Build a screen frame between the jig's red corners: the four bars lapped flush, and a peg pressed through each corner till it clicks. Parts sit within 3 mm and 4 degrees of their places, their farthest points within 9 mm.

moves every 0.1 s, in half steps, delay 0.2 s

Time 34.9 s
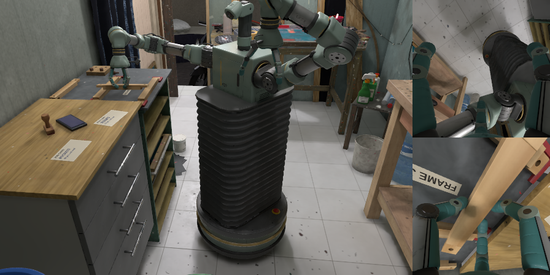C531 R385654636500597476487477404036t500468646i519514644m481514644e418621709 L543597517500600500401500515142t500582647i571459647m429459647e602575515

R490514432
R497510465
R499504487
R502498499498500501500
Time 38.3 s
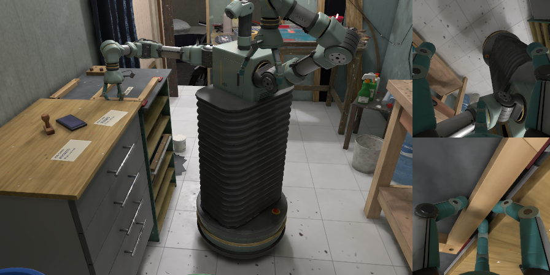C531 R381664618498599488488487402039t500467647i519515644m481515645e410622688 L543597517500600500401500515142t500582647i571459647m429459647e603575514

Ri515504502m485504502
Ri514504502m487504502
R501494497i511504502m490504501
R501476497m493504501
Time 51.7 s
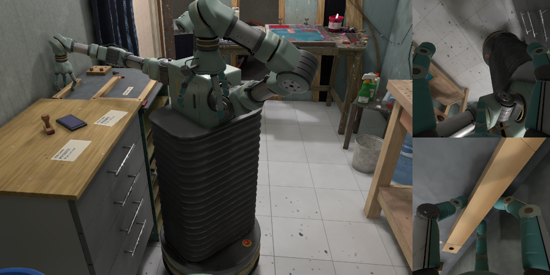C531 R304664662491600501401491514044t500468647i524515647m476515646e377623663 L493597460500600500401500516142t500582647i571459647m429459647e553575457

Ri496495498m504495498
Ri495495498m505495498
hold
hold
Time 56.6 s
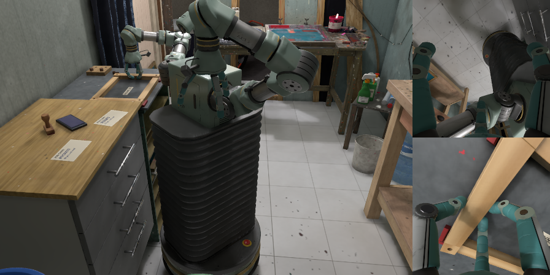C531 R391663698501600504488504401032t500467646i515512644m485512644e460616700 L494597460500600500401500516142t500582647i571459647m429459647e553575457

hold
hold
hold
hold
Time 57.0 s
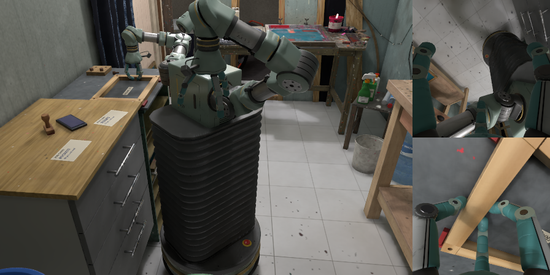C531 R391665698500600498488498401032t500467646i515512644m485512644e460618700 L494597460500600500401500516142t500582647i571459647m429459647e553575457

hold
R501500502
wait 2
Rt500507498i498495499m501496499
Rt500503500i499498500m501498500
Rt500499500i501500500m499500500
Rt500498500i502501500m498501500
Rt500497500i503501500m497501500
Rt500496500i504502500m496502500
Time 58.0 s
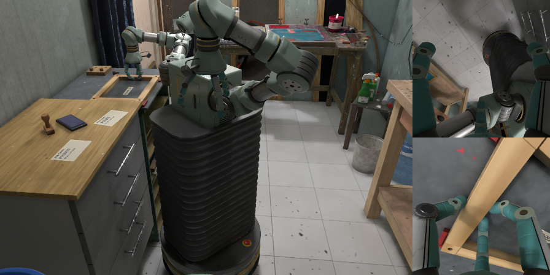C531 R391665698500600498488498401033t500466647i515513645m485513644e460618700 L494597460500600500401500516142t500582647i571459647m429459647e553575457

Rt500492500i514507501m486506501
Rt500494500i515506502m485506502
Rt500499500m487505502
Rt500502500i507502501m493502501
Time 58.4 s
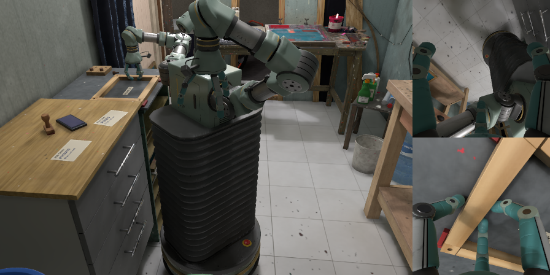C531 R391665699500600498488498401044t500461647i520515645m480515645e460618700 L494597460500600500401500516142t500582647i571459647m429459647e553575457

hold
R502480499i502500500m498500500
R502456499t500501500
R489432483i501500500
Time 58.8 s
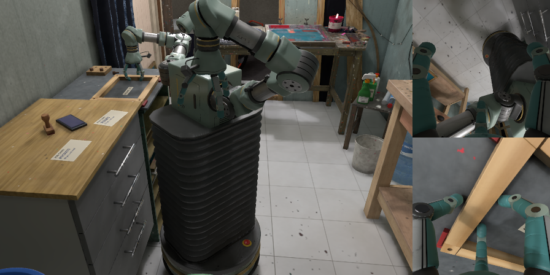C531 R391665699500600498488498401062t500460647i533520647m467520646e460619700 L494597460500600500401500516142t500582647i571459647m429459647e553575457

R472422465
R471440464e465452494
R481466478e484448491
Re501440486
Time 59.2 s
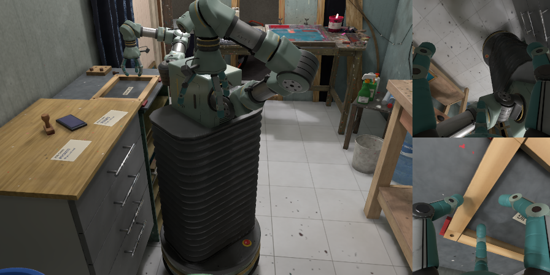C531 R389655696500600498488498401062t500460647i534520647m466520646e457612699 L494597460500600500401500516142t500582647i571459647m429459647e553575457

Re511436483
Re509434479
Re507430476
R502498499e503426471
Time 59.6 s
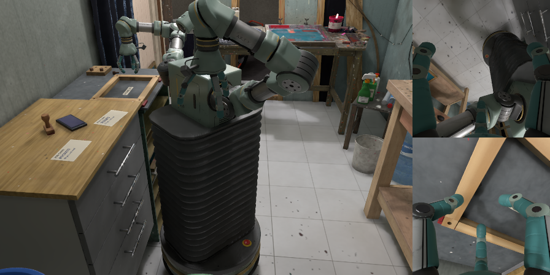C531 R386651693500600499488499401062t500461647i534520647m466520646e456602697 L494597460500600500401500516142t500582647i571459647m429459647e553575457

Rt500502500i499499500m501499500e499426469
R481496474t500510500i491495500m508495500e477442474
R452492442t500512500i490494500m510494500
R425494413t500505500i496498500m504498500
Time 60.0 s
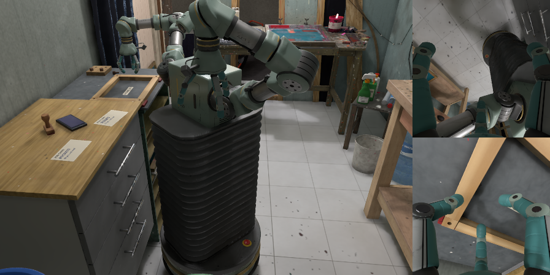C531 R386652693500600498488498401062t500461647i534520647m466520646e456589692 L494597460500600500401500516142t500582647i571459647m429459647e553575457

R414496401t500504499i495497499m505497499
R412498398t500503500i497498500m503498500
R412498398500500500500t500504499i496497499m503498499e394510490
R415498398t500500501i500500501m499500500e391514484
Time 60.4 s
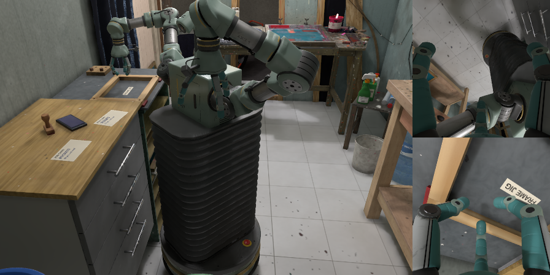C531 R375651681500600499488499401044t500470647i526515647m474515646e445585690 L494597460500600500401500516142t500582647i571459647m429459647e553575457

R415496398501500502500t500501500i498499500m501500500e390518478
R415498398t500504499i495497498m505497499
R415498398t500501500i499500500m499501501
R415498398m500500501
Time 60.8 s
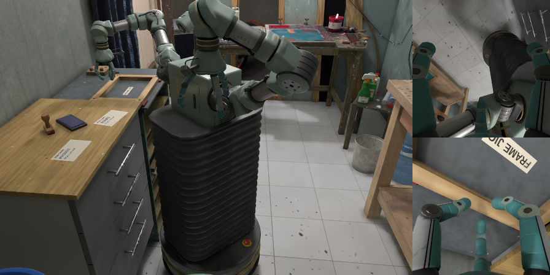C531 R360651662500600499488499401039t500473647i523514647m476514646e425586687 L494597460500600500401500516142t500582647i571459647m429459647e553575457

R413496399
R417496402
R419496405i501500500
R421498406
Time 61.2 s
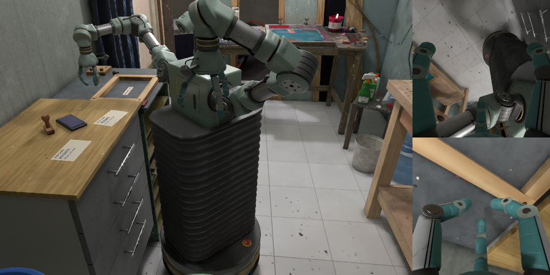C531 R344651644500600500488500401036t500474647i522513646m477513647e406589679 L493597460500600500401500516142t500582647i571459647m429459647e553575457

R420498405
R427496412
R439496426
R460496449
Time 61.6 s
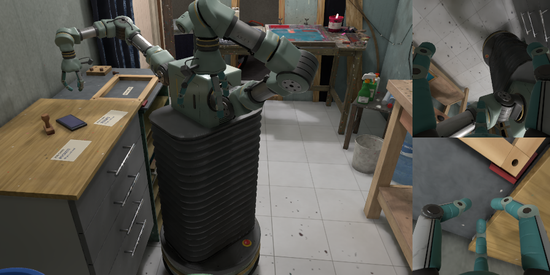C531 R330651628501600500487500401036t500474647i523513647m477513647e390588665 L493597460500600500401500516142t500582647i571459647m429459647e553575457

R481496474
hold
R502494499501500502500
R503496501
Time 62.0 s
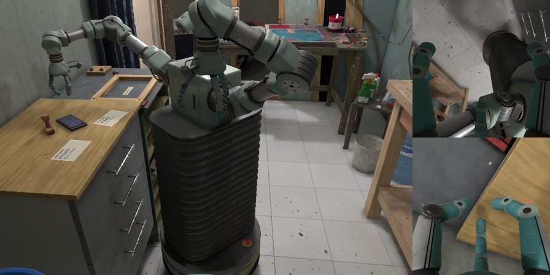C531 R321651617500600500488500401036t500474647i523513647m477513647e382586653 L493597460500600500401500516142t500582647i571459647m429459647e553575457

hold
B499499500
B494494500
B488487500
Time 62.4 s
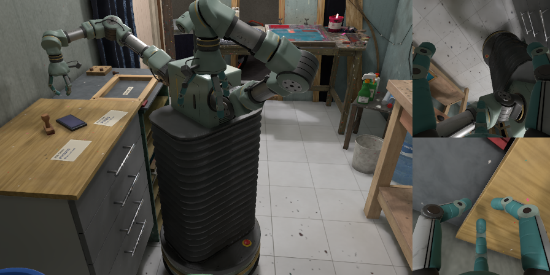C531 R321651617500600500488500401036t500474647i523513647m477513647e382586653 L494597460500600500401500516142t500582647i571459647m429459647e553575457

B481480500
B475474500
B469468500
B464464500
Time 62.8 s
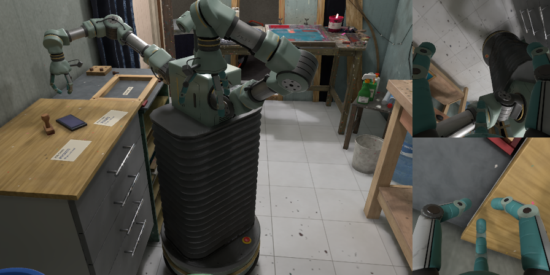C531 R322650623500600501488501401036t500474647i523513647m477513647e383586660 L494598465500600500401500516142t500582647i571459647m429459647e554575464

B460460500
B457456500
B455453500
B453451500
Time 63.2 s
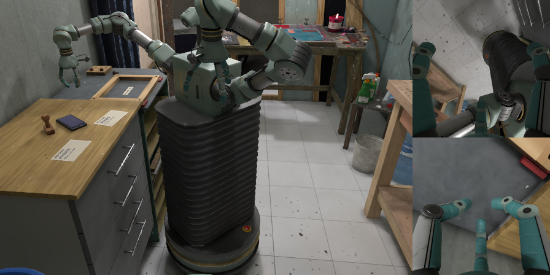C531 R324651645500600500488500401036t500474647i523513647m477513647e385586681 L497597488500600500401500516142t500582647i571459647m429459647e557575485

B452450500
B452450500
B453451501
B454453501
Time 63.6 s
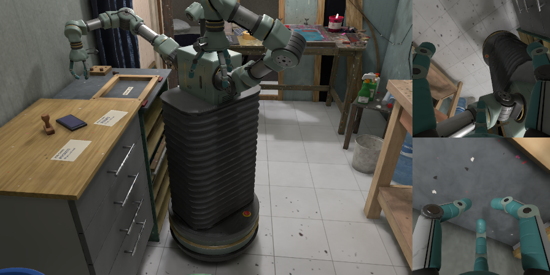C531 R327651674500600500488500401036t500474647i523513647m477513647e388586710 L500597517500600500401500516142t500582647i571459647m429459647e560575514

B457456500
R504496498500500500500 B461460500
B465465500
B470470500
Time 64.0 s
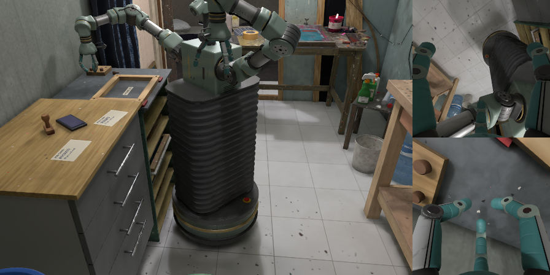C531 R330651703500600500488500401036t500474647i523513647m477513647e391586738 L503597546500600499401500516142t500582647i571459647m429459647e563575543

B476475500
B482481500
B488488500
R501496497 B495494500
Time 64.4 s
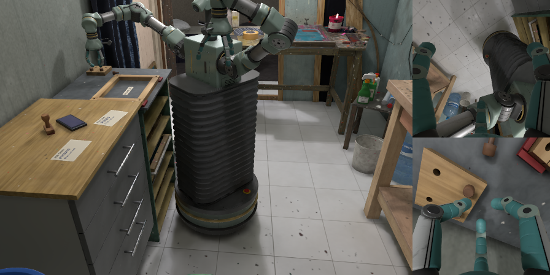C531 R332651722500600500488500401036t500474647i523513647m477513647e393586757 L505597565500600499401500516142t500582647i571459647m429459647e565575562

hold
hold
hold
hold
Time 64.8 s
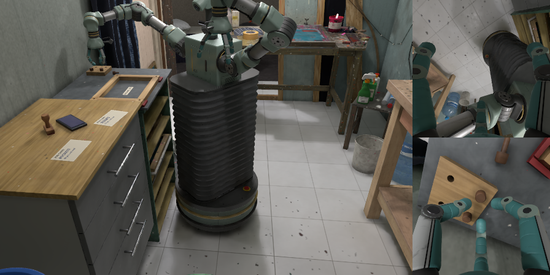C531 R332651726500600500488500401036t500474647i523513647m477513647e393586761 L505597569500600500401500516142t500582647i571459647m429459647e565575566

hold
hold
hold
hold
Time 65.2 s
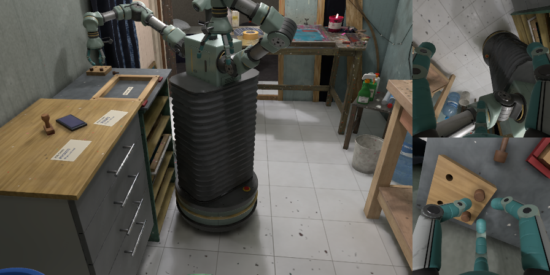C531 R332651726500600500488500401036t500474647i523513647m477513647e393586761 L505597569500600500401500516142t500582647i571459647m429459647e565575566

hold
hold
hold
R510512506
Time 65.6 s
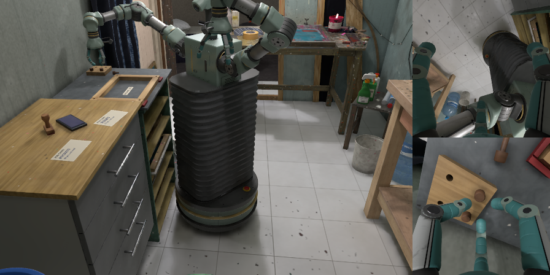C531 R332651726500600500488500401036t500474647i523513647m477513647e393586761 L505597569500600500401500516142t500582647i571459647m429459647e565575566

R515530510
R515544510
R508544507
R506530503
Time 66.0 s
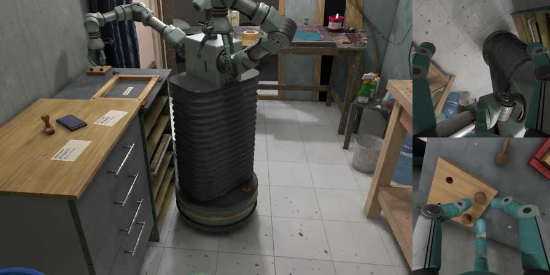C531 R333653726500600500488500401036t500474647i523513647m477513647e394587763 L505597569500600500401500516142t500582647i571459647m429459647e565575566

R504514503
hold
Rt500504500i496498500m504498500
Rt500512500i490494500m511494500
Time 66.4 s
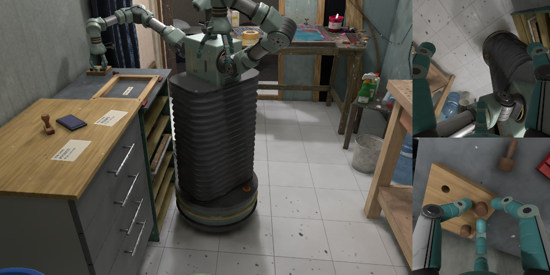C531 R334659727500600500488500401036t500474647i523513647m477513647e393590765 L505597569500600500401500516142t500582647i571459647m429459647e565575566

Rt500512500i490494500
hold
Rt500506497i492495496m508495496
Rt500514491i482490488m518490488
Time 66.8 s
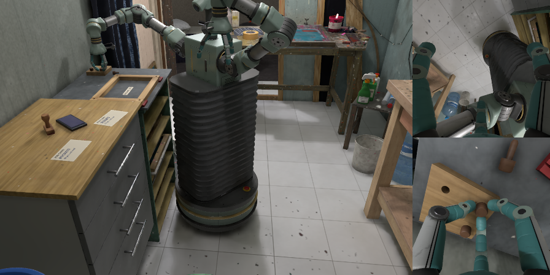C531 R334659727500600500488500401019t500483647i516509647m484509647e393590765 L505597569500600500401500516142t500582647i571459647m429459647e565575566

Rt500520487i475485481m525485481
Rt500520488i475486482
Rm525486482
hold
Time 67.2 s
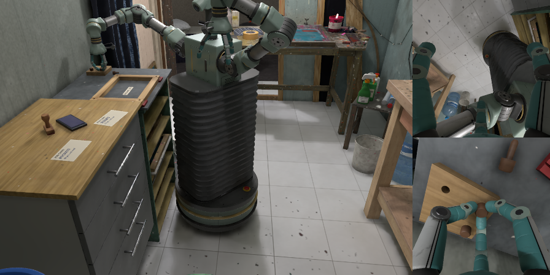C531 R334659727500600500488500401015t500485646i514508646m486508646e393590765 L505597569500600500401500516142t500582647i571459647m429459647e565575566

hold
R503478501
R503454501
R505422497
R513406491
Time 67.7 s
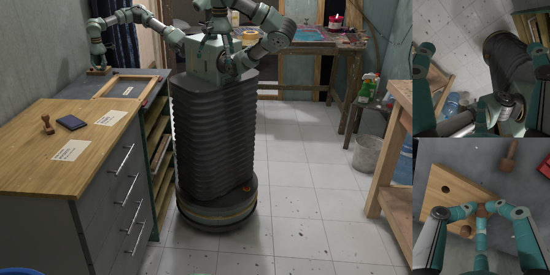C531 R334659727500600500488500401015t500485646i514508646m486508646e393590765 L505597569500600500401500516142t500582647i571459647m429459647e565575566

R536408471
R561428453e525460495
R582456437e523472504
R591478429500502500500e519482506
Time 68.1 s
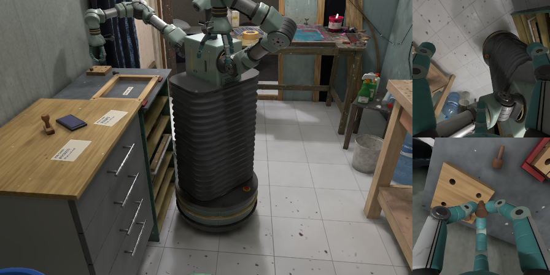C531 R336645726500600500488500401015t500485646i514508646m486508646e397582763 L505597569500600500401500516142t500582647i571459647m429459647e565575566

R596496425e513486502
R594508426e505492497
R578530439499500498500i476486482m524485482
R557550458
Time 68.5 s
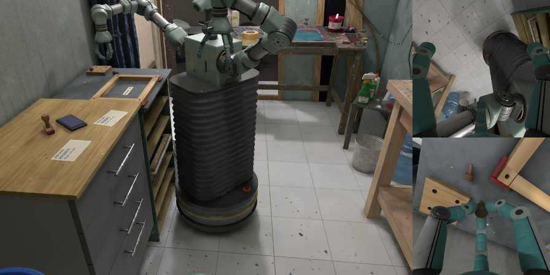C531 R351640714499600500487500401015t500485646i514508646m486508646e401578764 L505597569500600500401500516142t500582647i571459647m429459647e565575566

R533560477
R514554492
R504536500
hold
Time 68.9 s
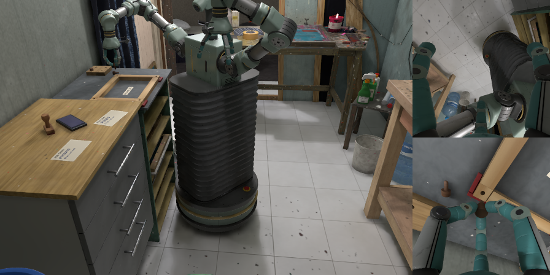C531 R362647705500600500487500401015t500485646i514508645m486508646e400580764 L505597569500600500401500516142t500582647i571459647m429459647e565575566

R503502501
hold
hold
R503506501
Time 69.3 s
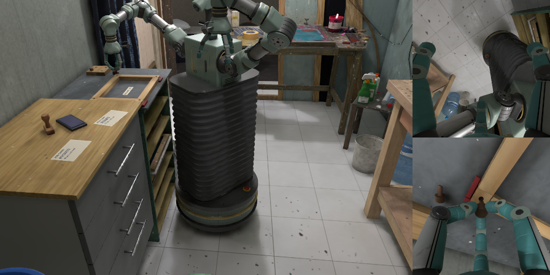C531 R362652705500600500487500401015t500485646i514508645m486508646e398582765 L505597569500600500401500516142t500582647i571459647m429459647e565575567

R502516504499500503500
R502524504
R502526504
R501524502
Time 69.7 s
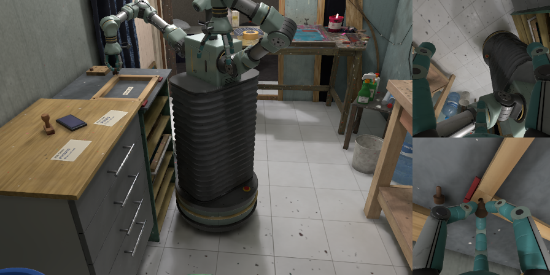C531 R363654705500600500487500401015t500485646i514508645m486508646e398582765 L505597569500600500401500516142t500582647i571459647m429459647e565575567

R503524501
R503524501i476485484
R503528501
R502528504
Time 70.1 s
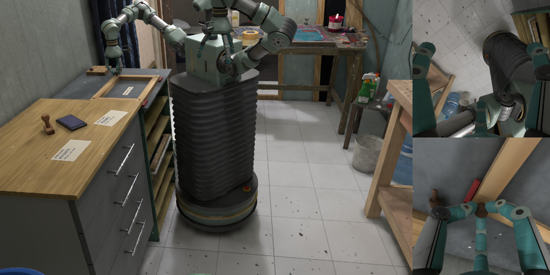C531 R362658705499600500487499401015t500485646i514508645m486508646e397585765 L506597569500600500401500516142t500582647i571459647m429459647e565575566

R502532504
hold
R502522504t500520489i475486483m525486483
hold
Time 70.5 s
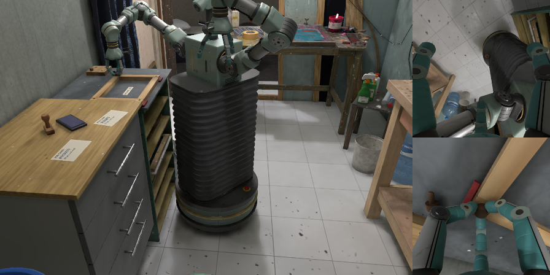C531 R363660705498600499487499401015t500485645i514508645m486508645e396586765 L506597569500600500401500516142t500582647i571459647m429459647e565575566

hold
R502510504
R502500504t500515492i481489488m519489488
R502498504t500505498i493496497m507496497
R502498504t500499500i501500500m499500500
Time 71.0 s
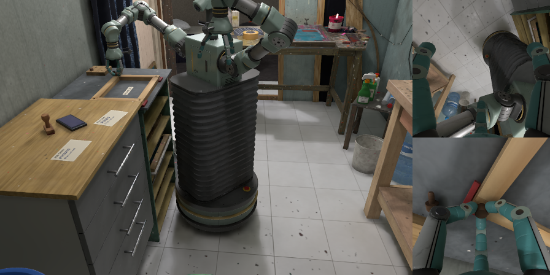C531 R363660705499600500487500401015t500485645i513508645m486508645e396586765 L506597569500600500401500516142t500582647i571459647m429459647e565575566

R502498504t500498500i501501500m498501500
Rt500497500i502501500m498501500
Rt500496500i503502500m497502500
Rt500494500i506504500m494504500
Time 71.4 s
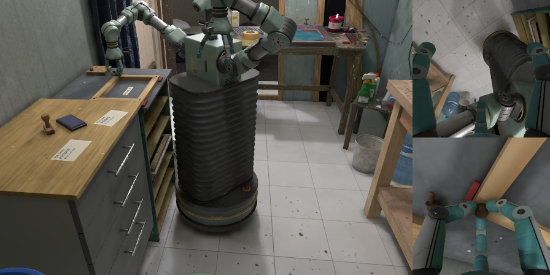C531 R363660705499600500487500401020t500482645i515509645m484509646e396586765 L505597569500600500401500516142t500582647i571459647m429459647e565575567

Rt500494501i507504501m493504501
Ri508504501m493504501
Ri506503502m494503501
R503496501i506503502m499501501
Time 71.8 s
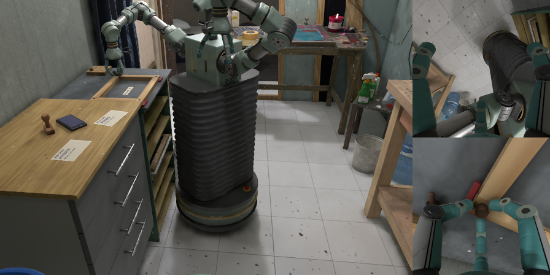C531 R363660705499600500487500401032t500476646i520512645m479512646e396586765 L505597569500600500401500516142t500582647i571459647m429459647e565575567

R503482501t500499500m501499500
R501466502500498500500
R500442504500492500500i499500500e511480499
R499430507500486500500t500498500m499501500
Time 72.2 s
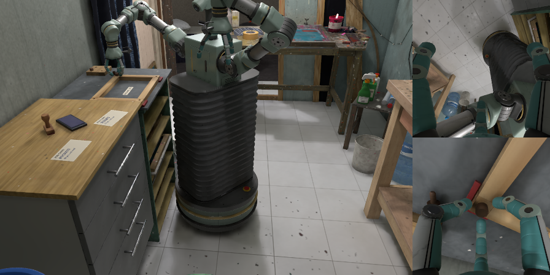C531 R363659705499600500487500401039t500475646i526515647m476514647e397585765 L505597569500600500401500516142t500582647i571459647m429459647e565575567

R497436511500478500500m499501500
R496456514500476500500
R497476511500482500500
hold
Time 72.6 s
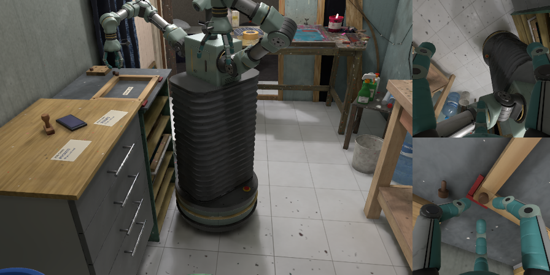C531 R362648706499600499497499400039t500473646i525514647m476514647e399581766 L505597569500600500401500516142t500582647i571459647m429459647e565575566

hold
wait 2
R504496503
R502496508501500502500
R499494514501498502500
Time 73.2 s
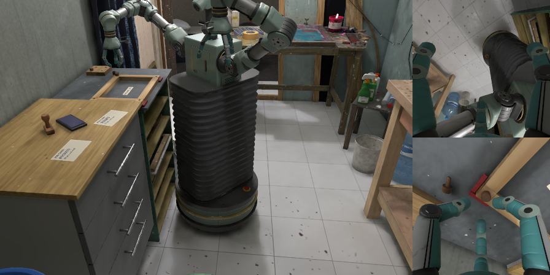C531 R361646707499600499503499400040t500473646i524514647m476514647e400580766 L505597569500600500401500516142t500582647i571459647m429459647e565575566

R498494522501496502500
R496490530501494502500
R496490539502492504500
R495488546502490504500
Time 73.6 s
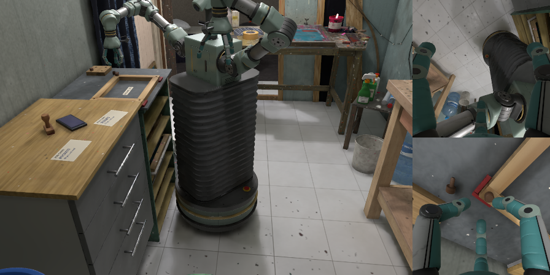C531 R361646709498600500504500400040t500473646i524514647m476514647e401580767 L505597569500600500401500516142t500582647i571459647m429459647e565575566

R497490552502490504500
R495492557501488502500e519520535
R497494561501486502500e519528540
R499496564501484502500e520532541
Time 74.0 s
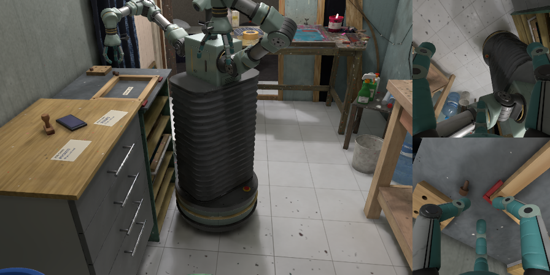C531 R360644717496600500510501400040t500473646i524514647m476514647e404582772 L505597569500600500401500516142t500582647i571459647m429459647e565575566

R500498566501482502500e522532540
R503502567500480500500e522534540
R505506563500478500500e521536539
R506512561501476497500e516544537
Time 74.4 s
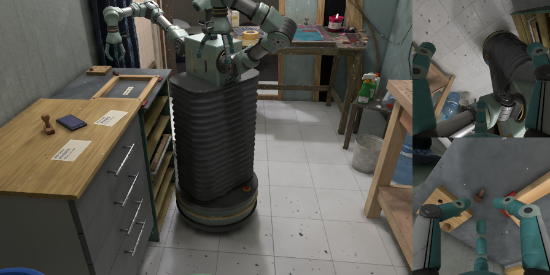C531 R359644729496600500520501402040t500473646i524514647m476514647e408587780 L505597569500600500401500516142t500582647i571459647m429459647e565575566

R507516555501474497500e512550534
R507522551498470496500e511556533
R508524544498468496500e505558527
R509528536497464495500e501562522
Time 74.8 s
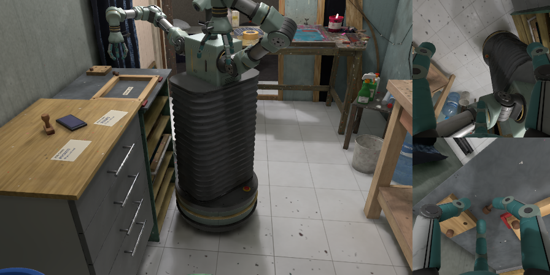C531 R360647739497600498534500406040t500473646i524514647m476514647e412595787 L505597569500600500401500516142t500582647i571459647m429459647e565575566

R507528526497462495500e495560516
R505528518495460496500e490562510
R502528508495458496500e484562504
R502526499496456497500e477558496
